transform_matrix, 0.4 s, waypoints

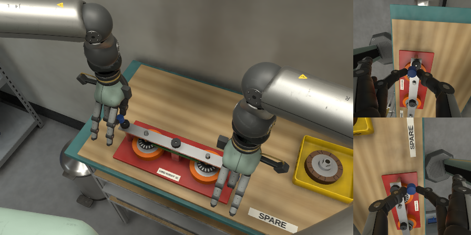R 402 -299 156, -4 2 -100, -96 28 5, 17, tips 0 -20 145, 23 89 140, 0 15 146, -23 87 140. L 533 29 164, -6 1 -100, 96 -27 -6, 17, tips 0 18 145, 23 -88 141, 0 -16 146, -23 -85 142. Base. Camera 80 -229 838, 57 12 -82, 16 -99 -4
right matrix: -0.278 -0.960 -0.042 0.402 -0.960 0.278 0.018 -0.299 -0.006 0.046 -0.999 0.156; gripper: 0.017; thumb: 0.000 -0.020 0.145; index: 0.023 0.089 0.140; middle: 0.000 0.015 0.146; ring: -0.023 0.087 0.140
left matrix: 0.275 0.960 -0.060 0.533 0.961 -0.275 0.014 0.029 -0.003 -0.062 -0.998 0.164; gripper: 0.017; thumb: 0.000 0.018 0.145; index: 0.023 -0.088 0.141; middle: 0.000 -0.016 0.146; ring: -0.023 -0.085 0.142
base: 0.000 0.000 0.000

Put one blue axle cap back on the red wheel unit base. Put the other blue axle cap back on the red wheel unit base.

right matrix: -0.278 -0.960 -0.046 0.459 -0.961 0.277 0.019 -0.241 -0.006 0.049 -0.999 0.157; gripper: 0.002; thumb: 0.000 -0.011 0.142; index: 0.023 0.088 0.140; middle: 0.000 0.003 0.141; ring: -0.023 0.079 0.145
left matrix: 0.275 0.960 -0.059 0.522 0.961 -0.275 0.015 -0.040 -0.002 -0.061 -0.998 0.142; gripper: 0.002; thumb: 0.000 0.010 0.142; index: 0.023 -0.079 0.144; middle: 0.000 -0.004 0.141; ring: -0.023 -0.081 0.144
